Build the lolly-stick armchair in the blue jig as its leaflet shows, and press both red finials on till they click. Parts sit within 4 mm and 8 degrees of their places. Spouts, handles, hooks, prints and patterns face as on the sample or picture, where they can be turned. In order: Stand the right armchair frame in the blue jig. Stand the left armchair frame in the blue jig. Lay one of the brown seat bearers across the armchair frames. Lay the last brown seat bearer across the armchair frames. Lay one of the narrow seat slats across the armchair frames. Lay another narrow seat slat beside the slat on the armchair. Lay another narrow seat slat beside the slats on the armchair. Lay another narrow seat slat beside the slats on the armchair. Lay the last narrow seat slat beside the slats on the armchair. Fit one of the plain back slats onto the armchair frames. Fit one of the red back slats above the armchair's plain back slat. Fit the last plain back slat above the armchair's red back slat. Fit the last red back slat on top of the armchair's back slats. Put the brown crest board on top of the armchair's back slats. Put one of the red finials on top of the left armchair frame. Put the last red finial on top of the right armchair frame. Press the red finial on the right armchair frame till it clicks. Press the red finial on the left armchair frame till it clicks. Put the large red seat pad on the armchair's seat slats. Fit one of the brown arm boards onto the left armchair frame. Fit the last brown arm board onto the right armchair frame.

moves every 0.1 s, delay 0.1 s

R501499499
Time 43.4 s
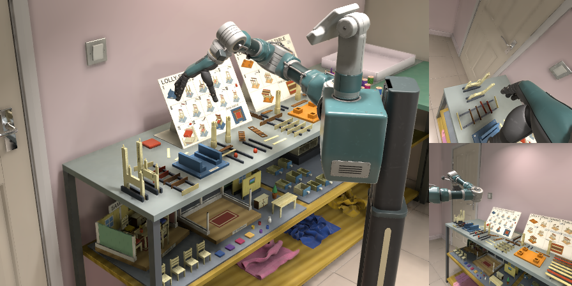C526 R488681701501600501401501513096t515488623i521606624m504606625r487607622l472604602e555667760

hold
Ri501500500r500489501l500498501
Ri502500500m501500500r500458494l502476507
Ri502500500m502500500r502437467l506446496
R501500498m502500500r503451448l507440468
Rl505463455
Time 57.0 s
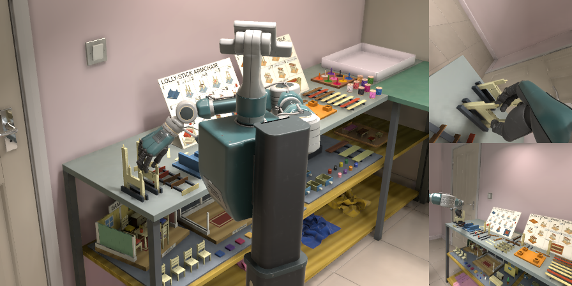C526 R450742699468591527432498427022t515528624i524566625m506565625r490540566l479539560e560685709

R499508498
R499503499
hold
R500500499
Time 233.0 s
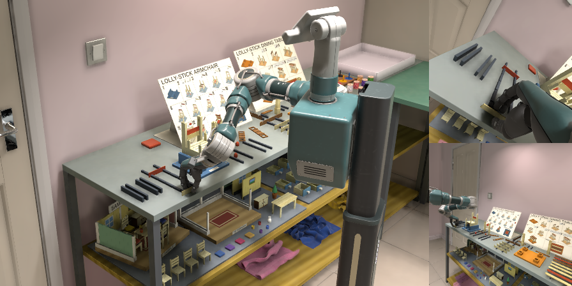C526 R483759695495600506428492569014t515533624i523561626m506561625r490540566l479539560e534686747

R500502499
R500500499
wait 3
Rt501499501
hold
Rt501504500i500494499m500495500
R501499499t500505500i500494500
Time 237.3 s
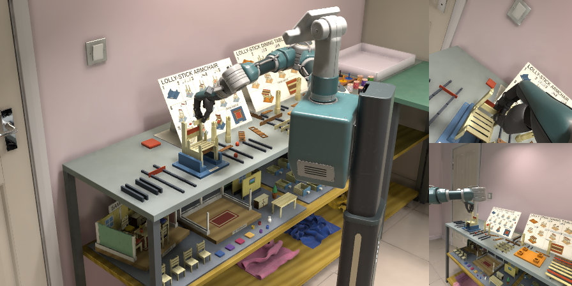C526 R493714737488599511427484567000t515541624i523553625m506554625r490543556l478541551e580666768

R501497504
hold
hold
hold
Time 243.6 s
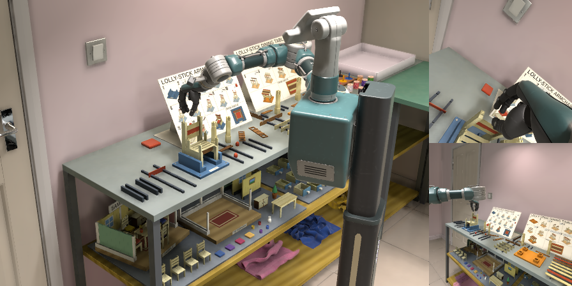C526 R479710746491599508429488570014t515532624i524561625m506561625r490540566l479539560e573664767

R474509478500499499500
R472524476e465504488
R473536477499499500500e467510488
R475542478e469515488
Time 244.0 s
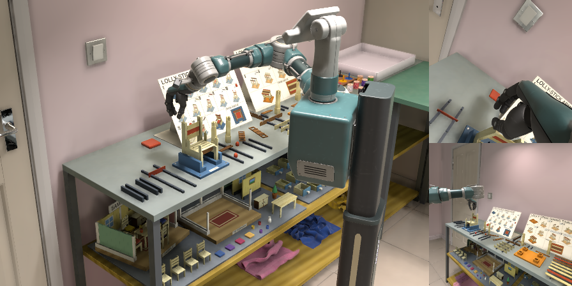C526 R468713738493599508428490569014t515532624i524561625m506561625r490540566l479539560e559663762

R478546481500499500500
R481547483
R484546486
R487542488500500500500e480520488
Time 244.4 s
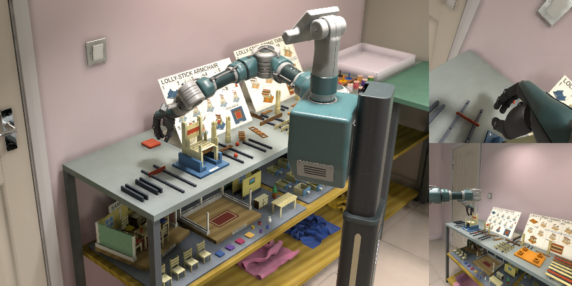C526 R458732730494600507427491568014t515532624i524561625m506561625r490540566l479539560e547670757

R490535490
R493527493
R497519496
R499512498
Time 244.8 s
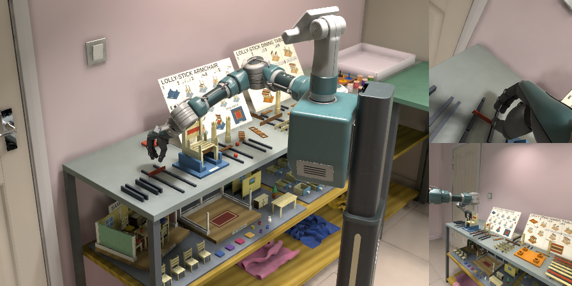C526 R453748726494600507427491568014t515532624i524561625m506561625r490540566l479539560e540678753

R500506499
hold
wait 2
R501501499
R501504500
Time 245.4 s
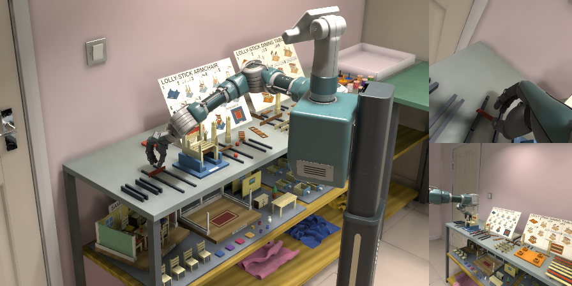C526 R453751725494600507427491568014t515532624i524561625m506561625r490540566l479539560e539680752

R502506500
R501505500
R501505499
R501505499
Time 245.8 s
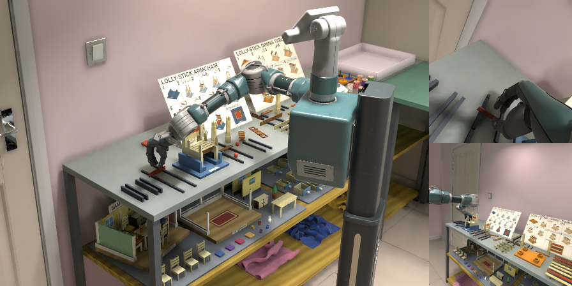C526 R453753726494600507427491568014t515532624i524561625m506561625r490540566l479539560e539681752

R501505499
R500505499
R500505499
R500505499
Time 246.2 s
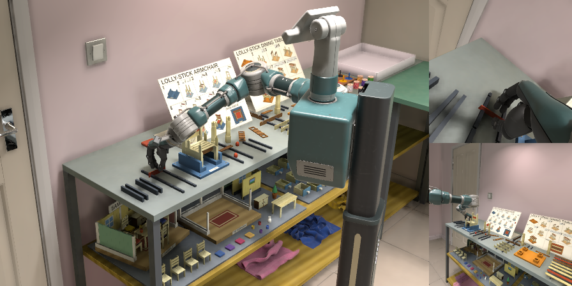C526 R453756726494600507427491568014t515532624i524561625m506561625r490540566l479539560e539683752

R501505499e500500500
R501505498
R500503498
R500502499
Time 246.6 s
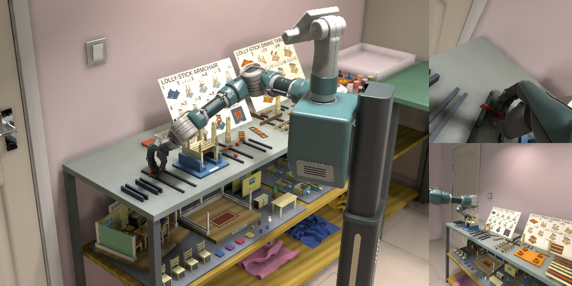C526 R453758726494600507427491568014t515532624i524561625m506561625r490540566l479539560e539683751

R501502499
R501502499
R501502499
R501499499
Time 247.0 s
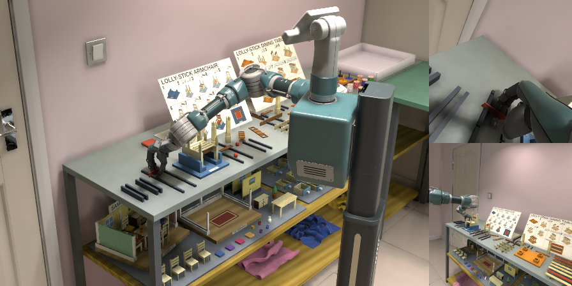C526 R453759726494600507427491568014t515532624i524561625m506561625r490540566l479539560e538684751

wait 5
Rt500501500i500499500m500499500
R500499499t500504500i500496500m500496500
hold
Rt500504500i500496500m500496500
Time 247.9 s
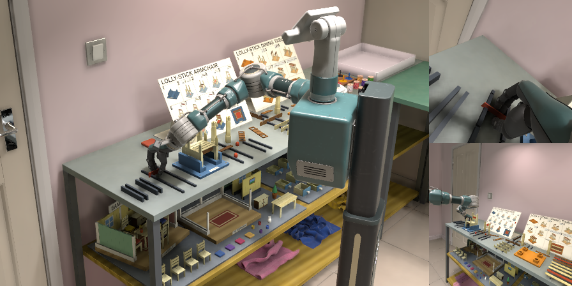C526 R453759726494600507427491568011t515534624i524560625m506560625r490540566l479539560e539684751

Rt500504500i500496500m500496500
Rt500504500i500496500m500496500
Rt500504500i500495500m500496500
Rt500504500m500501500
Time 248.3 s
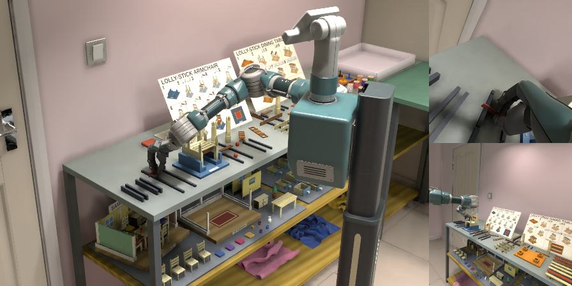C526 R453759726494600507427491568001t515539624i524555625m506555625r490540566l479539560e539684751

Rt500502499i500498499m500499499
Rt501508497i499496498m500496498r500500499l500500499
Rt501513495i498493497m500493497r500500497l501500497
Rt501514495i498492497m499493497
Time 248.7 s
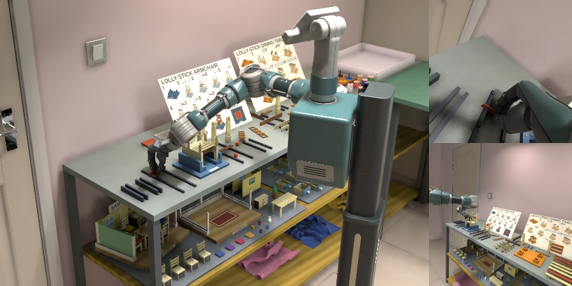C526 R453759726494600507427491568000t515540624i524554626m506554625r490540566l479539559e539684751

Rt501514495i498492497m499493497r500500497l501501497
Rr500500497l501500497
Rl500500498
Ri498492497r500500497l500500498
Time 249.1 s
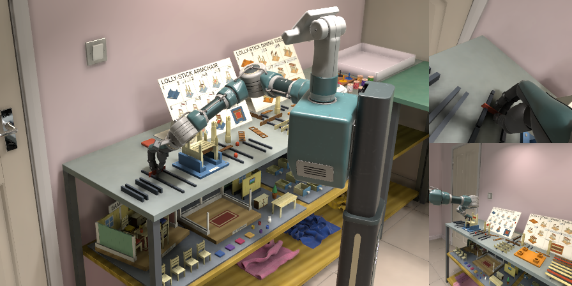C526 R453759726494600507427491568000t515541624i524553625m506554625r490540561l479539556e539684751

hold
Rr500501497l500501498
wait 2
R501495499t502514495r500501499l500501499
R502489498
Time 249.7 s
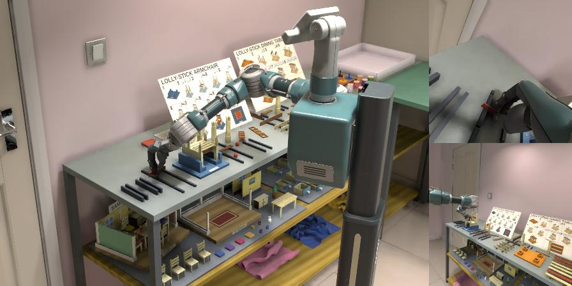C526 R453759726494600507427491568000t515541624i524553625m506554625r490541557l478540552e539684751

R505480497
R510473496r499501499l500501499
R518466494
R527463493501499501500
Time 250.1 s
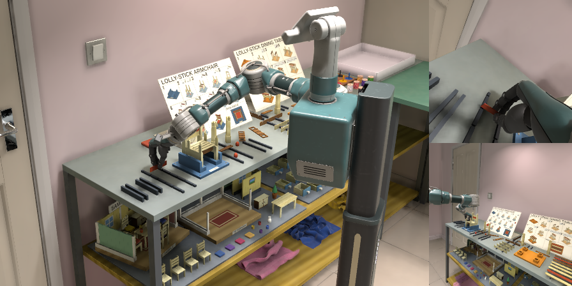C526 R455752725494600507427491568000t515541624i524553625m506554625r490542556l478541551e541681753

R531459494e522477514
R533457497501500501500e524474513
R533456501501500501500
R532457505501500501500
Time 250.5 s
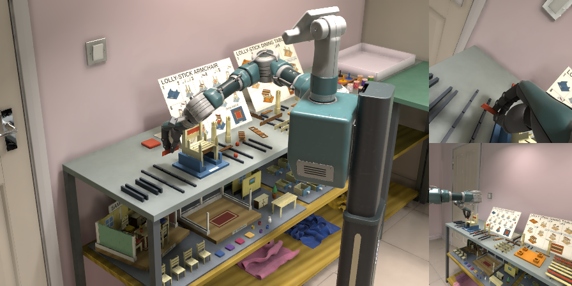C526 R467735724492599508427488567000t515541624i524553625m506554625r490542556l478542551e549671759

R531457513502500501500
R529461519502500501500
R526470524502500501500e540490512
R521480527501500501500
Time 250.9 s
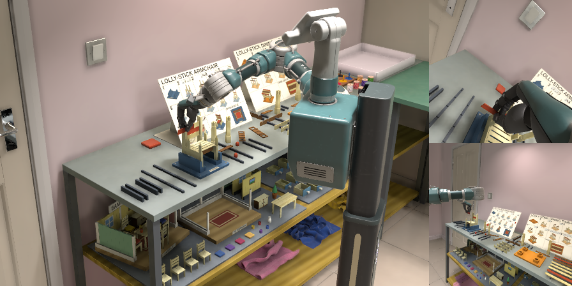C526 R480717729489599510427485567000t515541624i524553625m506554625r490542556l478542551e564665764

R516491527501500501500
R511498525
R507501518501500500500
R504501511
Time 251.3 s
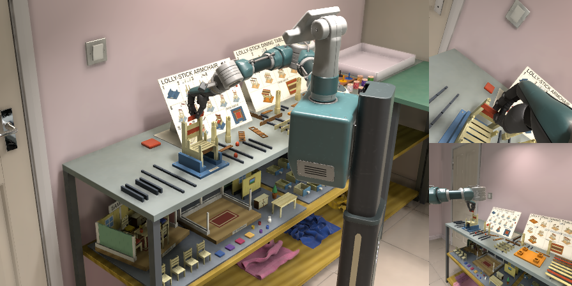C526 R487712741488599512427483567000t515541624i524553625m506554625r490542556l478542551e579665768

R502500505
hold
hold
hold
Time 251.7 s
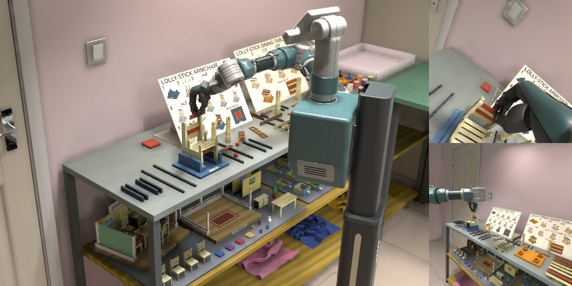C526 R488712744488599512427483567000t515541624i524553625m506554625r490542556l478542551e582666769

R498499501503500504500
R495498503505501506500
R492500506505501506500
R491501507504500504500
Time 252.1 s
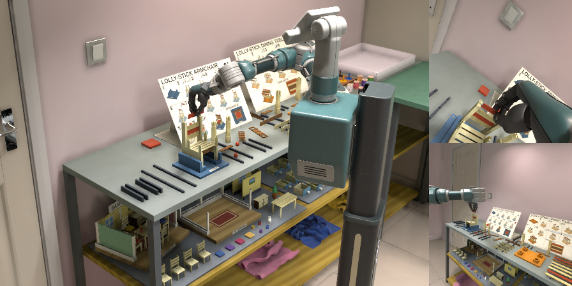C526 R487712746483597517429476566000t515541624i524553625m506554625r490542556l478542551e582667769

R493504506502500503500
R497505503
R499506500i497491497r500501500
R499506500
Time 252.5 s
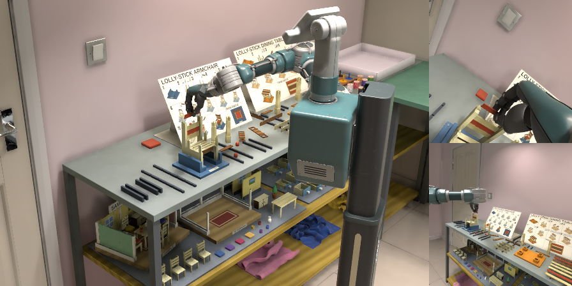C526 R484714749479596519430472566000t515541624i524553625m506554625r490542556l478542551e581669769

R499507500
R499507499
R501504497e501497500
R504502496e501497499
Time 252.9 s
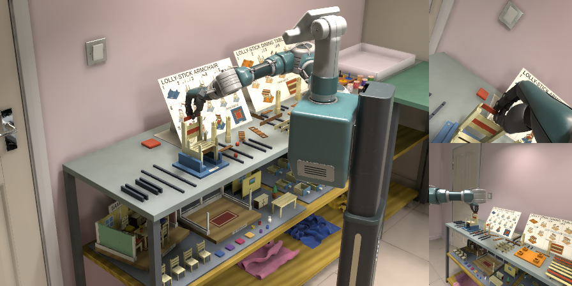C526 R483717749479596519430472566000t515541624i523553626m506553625r490543556l478542551e581670769

R505502496e503500500
R505502497e503501500
R502500496500500499500e500500500
R500499495e498501500
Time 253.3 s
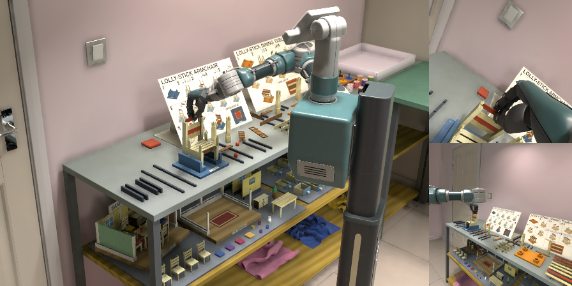C526 R485717748480596519430472566000t515541624i523553626m506553625r490543556l478542551e581669769

R498500498499500498500
R497501503497500497500
R497502504494500494500
R497503503492500492500
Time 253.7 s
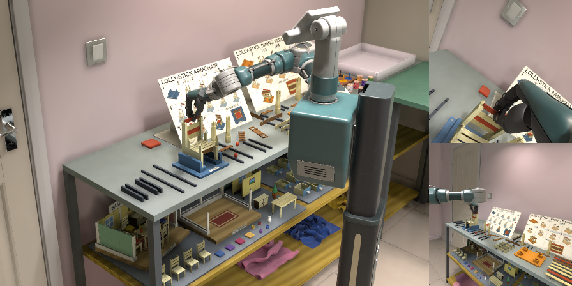C526 R484718748483597516429477566000t515541624i523553626m506553625r490543556l478542551e580669769

R498501501495500494500
hold
hold
hold
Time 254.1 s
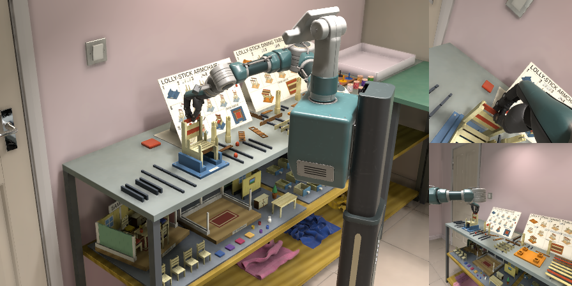C526 R483719749490599510428486568000t515541624i523553626m506553625r490543556l478542551e579668768

hold
R500502499499500499500
R500504499
R500505499499500499500
R500504499499500499500
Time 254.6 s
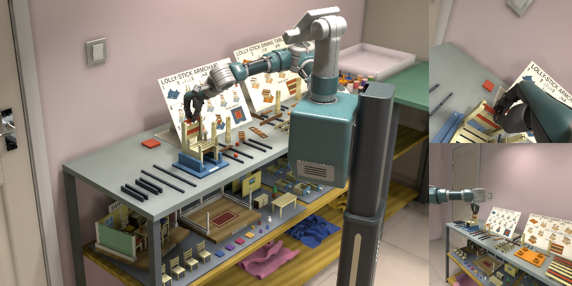C526 R483720749491599509427487568000t515541624i523553626m506553625r490543556l478542551e579668768

hold
hold
hold
Rt501507497i500496498m500497498
Rt499500500i500499500m500499500
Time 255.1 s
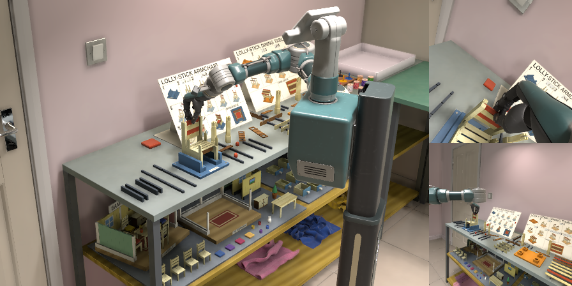C526 R483721749492599508427489568000t515541624i523553626m506553625r490543556l478542551e578669768

Rt500499500i500501500m500501500
Rt500499500i499502500m500502500
Rt500499500i500502500m500503500
Rt500498500i500503500m500503500
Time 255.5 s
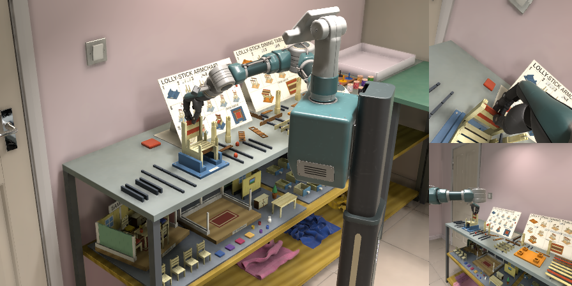C526 R483721749492599508427489568001t515539624i523555626m506555625r490543556l478542551e578669768

Rt500494500i500507500m500505500r500500503l501498502
Ri500506500r500499504l500499503
Rm500503500r501497505l501498506
Rr500498505l500500504
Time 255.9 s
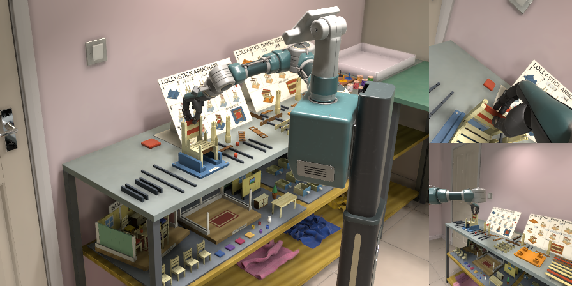C526 R483721749492599508427489568011t515534624i523561626m506560625r490542559l478541553e578669768

Ri501500499r500500504l500500502
Rr500501503l500500502
Rr500500502
Rr500500502
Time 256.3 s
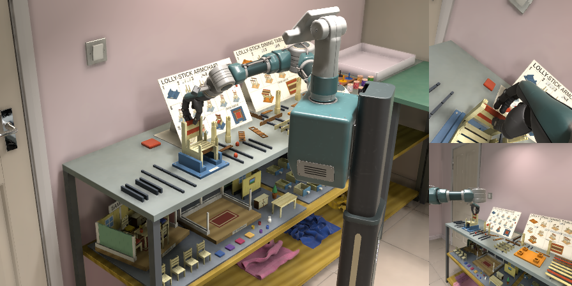C526 R483721749492599508427489568013t515533624i524561625m506561625r490541564l478540557e578669768

R500497498l501500501
R501493498r500500501
R501489498
R501489498l500499501
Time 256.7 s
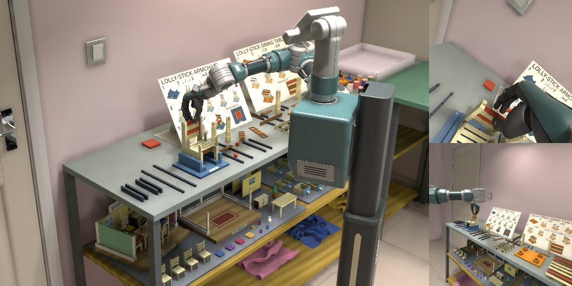C526 R483719749492599508427489568013t515533624i524562625m506561625r490541566l479540559e578668768

R501491498
hold
hold
hold
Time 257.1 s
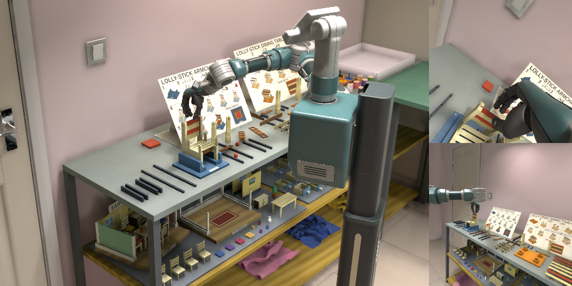C526 R483716749492599508427489568013t515533624i524562625m506561625r490541566l478539560e579667768

Rt500498500i500502501
Rt500489502i499513503m499493494
Rt500474503i499528503m499482476
Rt500463499i496535499m500485462
Rt501467496i493529495m501493464
Rm501500476
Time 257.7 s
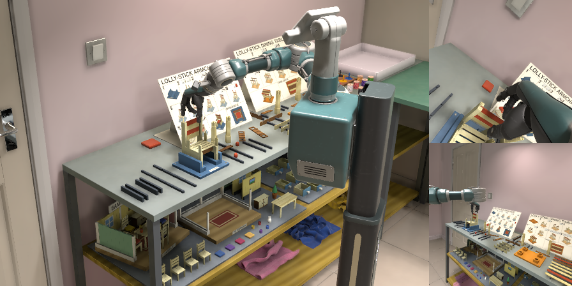C526 R483716749492599508427489568044t515508627i522589628m505544600r490541566l478539560e579667768

Rt500491498i495507498m500500488
hold
hold
hold
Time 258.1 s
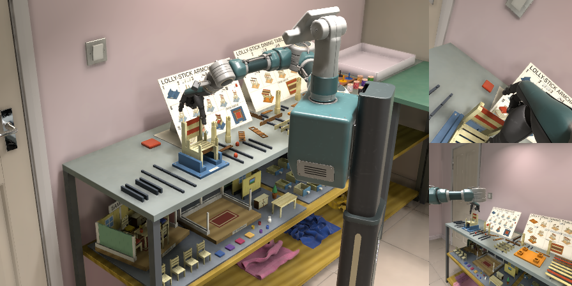C526 R483716749492599508427489568072t515488623i515606624m506544575r490541566l478539560e579667768

B499498500
B497491500
B493482500
B490472500
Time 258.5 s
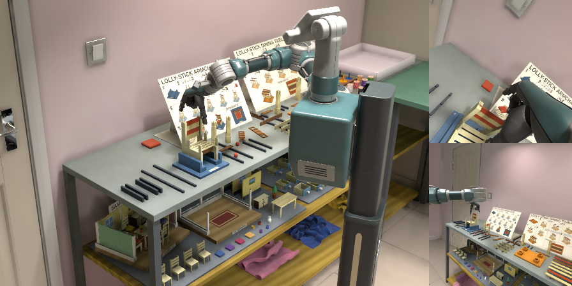C526 R484716750492599508427489568072t515488623i515606624m506544575r490541566l478539560e580667769

B487464500
B485458500
B483454500
B483452500
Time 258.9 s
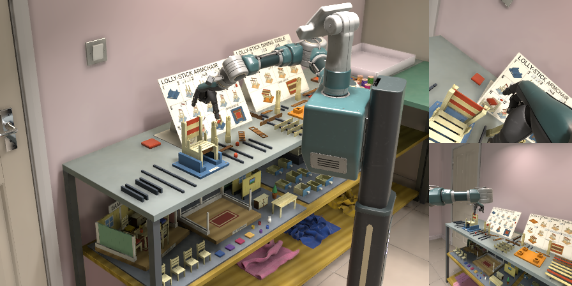C526 R496716763492599508427489568072t515488623i515606624m506544575r490541566l478539560e590667780

B483453500
B484456500
B486460500
B488467500
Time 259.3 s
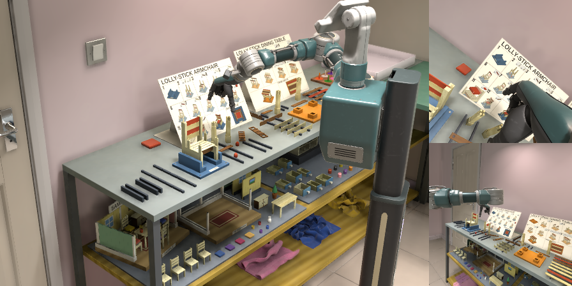C526 R511716779492599508427489568072t515488623i515606624m506544575r490541566l478539560e604667796

B491475500
B494484501
B498493501
hold
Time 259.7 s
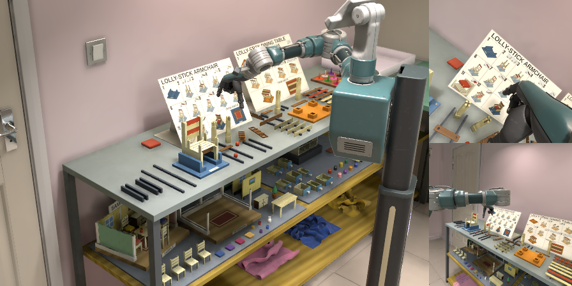C526 R517716786492599508427489568072t515488623i515606624m506544575r490541566l478539560e612667805

hold
hold
hold
hold
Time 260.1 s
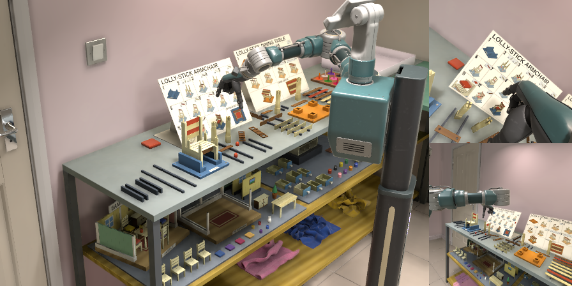C526 R517716785492599508427489568072t515488623i515606624m506544575r490541566l478539560e612667805

hold
hold
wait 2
R499499499
R494499498500498499500
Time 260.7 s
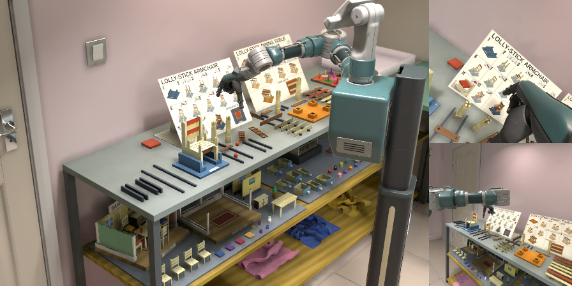C526 R517716786492599508427489568072t515488623i515606624m506544575r490541566l478539560e612667805

R483498497499494497500
R472497496499490495500
R463496494499488495500
R458494491498486495500
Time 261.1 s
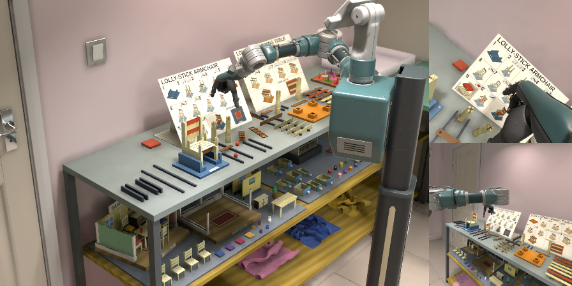C526 R510716785496600506422493562072t515488623i515606624m506544575r490541566l478539560e607666804

R456492489497486497500
R460492489497487498500
R468493489498489500500
R479494491499492501500
